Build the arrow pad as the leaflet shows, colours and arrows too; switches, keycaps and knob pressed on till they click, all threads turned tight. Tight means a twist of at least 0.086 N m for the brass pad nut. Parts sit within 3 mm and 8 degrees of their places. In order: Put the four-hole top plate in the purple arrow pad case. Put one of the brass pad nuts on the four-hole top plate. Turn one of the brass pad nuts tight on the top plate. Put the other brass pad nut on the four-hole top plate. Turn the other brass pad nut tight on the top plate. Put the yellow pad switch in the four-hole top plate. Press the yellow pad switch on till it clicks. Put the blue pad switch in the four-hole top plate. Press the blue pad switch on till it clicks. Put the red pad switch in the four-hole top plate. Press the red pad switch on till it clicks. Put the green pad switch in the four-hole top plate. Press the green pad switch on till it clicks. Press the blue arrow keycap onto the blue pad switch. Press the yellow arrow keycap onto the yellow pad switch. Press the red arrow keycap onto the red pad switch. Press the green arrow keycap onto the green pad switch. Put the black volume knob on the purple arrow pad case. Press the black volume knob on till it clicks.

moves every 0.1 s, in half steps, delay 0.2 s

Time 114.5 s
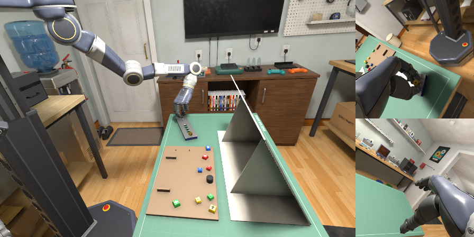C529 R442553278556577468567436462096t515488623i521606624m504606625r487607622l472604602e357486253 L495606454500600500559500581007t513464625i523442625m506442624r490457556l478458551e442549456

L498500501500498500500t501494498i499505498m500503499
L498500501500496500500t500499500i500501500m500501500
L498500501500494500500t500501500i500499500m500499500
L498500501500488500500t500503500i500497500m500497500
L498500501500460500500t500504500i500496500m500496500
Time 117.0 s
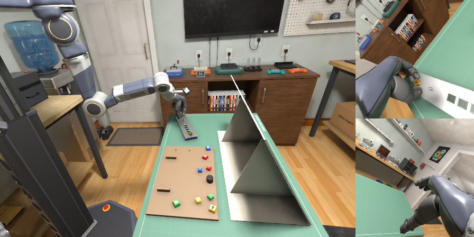C529 R442553277556577468567436462096t515488623i521606624m504606625r487607622l472604602e357486253 L495606453500600499462499408021t515471625i524435625m506436626r490460566l478461560e407572428

L500498500499444503500
L499498498499478503500
L497498499
hold
Lt500496500i500502500m501503500
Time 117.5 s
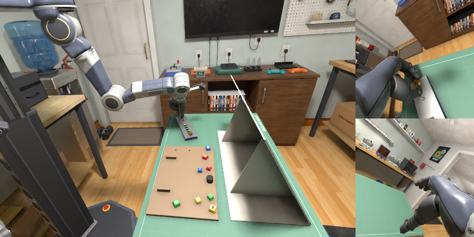C529 R442553278556577468567436462096t515488623i521606624m504606625r487607622l472604602e357486253 L495606453500600500525500403021t515471625i524435625m506436626r490460566l478461560e424568430

Lt500494500i500505500m501506500
Lt500494500
Lt500498500m500501500
L497498499500502500500t501496498m499502498r500500499l501500499
L497500499499518498500t501492497i499503499m499505498r500500497l501500497
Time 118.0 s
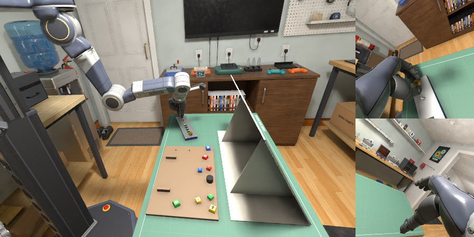C529 R442553277556577468567436462096t515488623i521606624m504606625r487607622l472604602e357486253 L495606453500600500525500403012t515466625i524439625m507440626r490460566l478461560e425567431

L498500501499538498500t501492497
L497500502500564500500i499504498r500500497l501500497
L497500502500588500500t500493498r500500497l501500497
L496500501499600498500r500500497
L496500501499602498500t499491498i499505499r500500497l500500498
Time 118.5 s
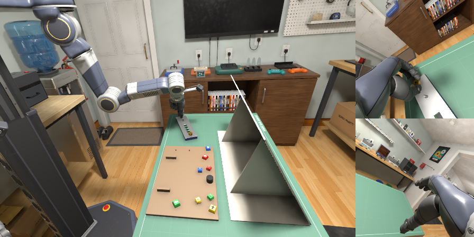C529 R442553277556577468567436462096t515488623i521606624m504606625r487607622l472604602e357486253 L495606453500600499497499400008t516464624i523440625m506442625r490460563l479461557e417570430

L497500502502598499500t499490497m500504498r500500497l500500498
L497500502502592499500i499507498m500505498l500499498
L497500502499588498500t498491497r500499498
L497500502499586498500l500499499
L498500504499586498500
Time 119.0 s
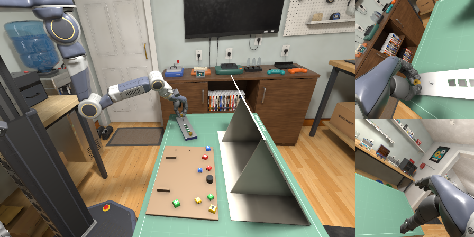C529 R442552277556577468567436462096t515488623i521606624m504606625r487607622l472604602e357486253 L495606453499600500419499442007t516463624i523440625m506442625r491460558l479461553e398573424

L499500503500594500500i499506498r499499499l500499499
L499500503500600500500e545494554
L499500503497604499500
L499500503498604501500r500498499l500499499
L499500503498604501500
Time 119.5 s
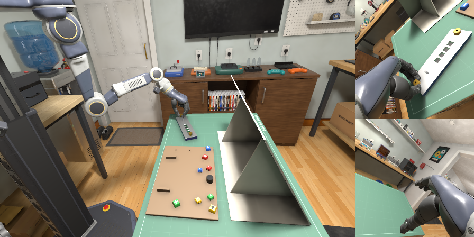C529 R442553277556577468567436462096t515488623i521606624m504606625r487607622l472604602e357486253 L495606454500600501403499524007t515464624i524441625m506442625r490459557l479459552e404572429

L499500503498604501500
L500500500500604500500
L500500500500604500500
L500500500500604500500
L500498500500600500500
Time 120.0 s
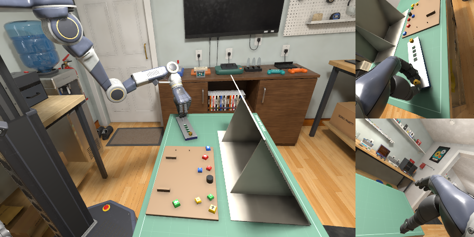C529 R442552278556577468567436462096t515488623i521606624m504606625r487607622l472604602e357486253 L495606454500600501465500594007t515464624i524441625m506442625r490457556l478458551e421564449

L500498500500582500500
L498498501500558500500
L498498501500530500500
hold
Lt498490497
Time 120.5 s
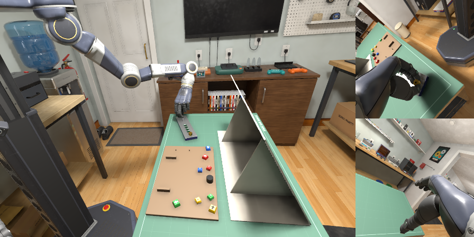C529 R442553278556577468567436462096t515488623i521606624m504606625r487607622l472604602e357486253 L496606454500600500544500590007t515464624i524441625m506442625r490457556l478458551e439551456

hold
Lt499493498i499504499m500504498
Lt500498499i500501499m500502499
L498498501500498500500t501501500i500499500m500499500
L498498501500494500500t501502500i500498500m500498500
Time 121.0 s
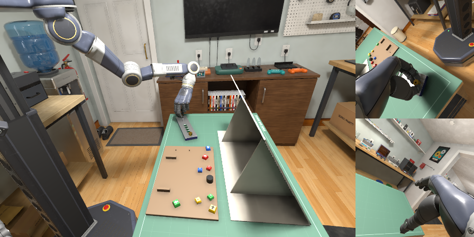C529 R442552278556577468567436462096t515488623i521606624m504606625r487607622l472604602e357486253 L496606454500600500548500588007t514463624i524441625m506442625r490457556l478458551e440550456

L497500499500486500500t500503500i500497500m500497500
L497500499500462500500t500504500i500497500m500497500
L496498501500434500500
L496498501500412500500t500503500m500498500r500500503l500501503e431550483
L496498501500400500500r500501504
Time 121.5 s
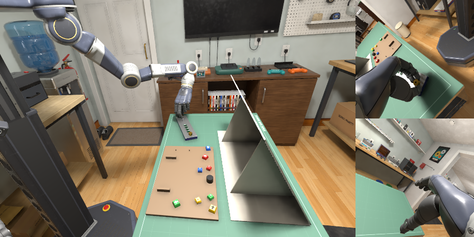C529 R442552278556577468567436462096t515488623i521606624m504606625r487607622l472604602e357486253 L496606454500600500534500594015t515467624i524437625m506438626r490457556l478458551e437552456

L496498498500394500500r500503505l501502506
L496500498500392500500r500502505l500501503
L496500498500392500500r500500504l500500503
L497498499500394500500r500499503l500500502
L497498499502394499500r500500502
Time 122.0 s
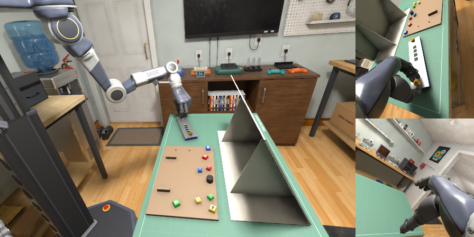C529 R442552278556577468567436462096t515488623i521606624m504606625r487607622l472604602e357486253 L495606454499600500445500584019t514470624i524436625m506436626r490460562l478460556e417567445

L496500498502394499500r500500502l500500501
L498500497500402500500r500501501l500500501
L501498497500408500500
L501500497502412499500r500500501
L501502497502412499500l501501501
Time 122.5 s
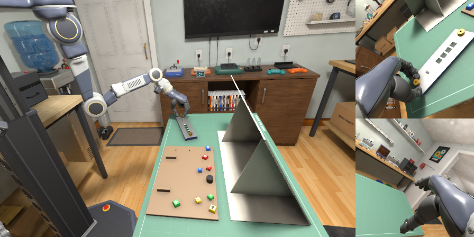C529 R442552277556577468567436462096t515488623i521606624m504606625r487607622l472604602e357486253 L494606454499600499400499500019t514470624i524436625m506436626r490459565l478460558e401573426

L501500497501412502500
L501500497501410502500
L502500499500406500500
L502500499500400500500e575490537
L502500499501396502500
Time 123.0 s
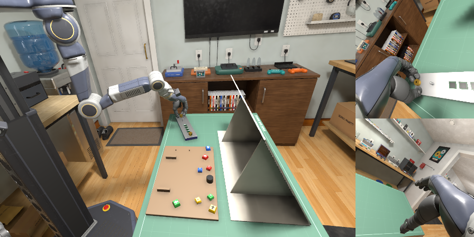C529 R442553277556577468567436462096t515488623i521606624m504606625r487607622l472604602e357486253 L494606453500600500433500425019t514470624i524436625m506436626r490459566l479461560e400573425

L501500502499404503500
L500498500499418503500
L500498500499448503500
L499498498
hold
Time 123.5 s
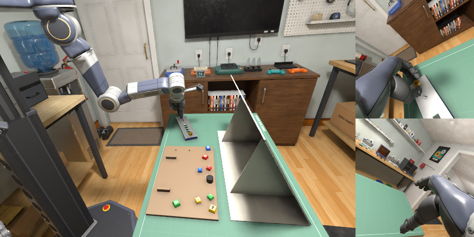C529 R442553278556577468567436462096t515488623i521606624m504606625r487607622l472604602e357486253 L495606453501600500516500401019t514470624i524436625m506436626r490459566l479461560e421569431

hold
Lt501498501i500502501m501504500
Lt501496501i500504501m501505500
Li500505500m500505500
Lt500497499i499503499m500502499
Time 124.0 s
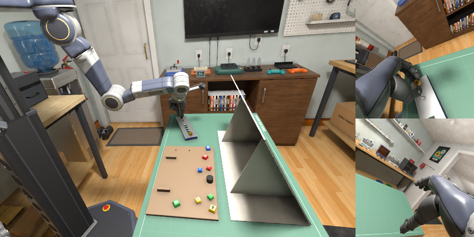C529 R442552278556577468567436462096t515488623i521606624m504606625r487607622l472604602e357486253 L495606453500600500524500403018t515470624i524436625m506437626r490459566l479461560e424568431

L498498501500502500500t500494498i499503498m500503498r500500498l500500499
L498500501500518500500t501491496i499505498m500505497r500500497l500500497
L498500501500540500500t501491497l501500497
L496498501500568500500r500500497
L496498501500590500500r500500497l501499497
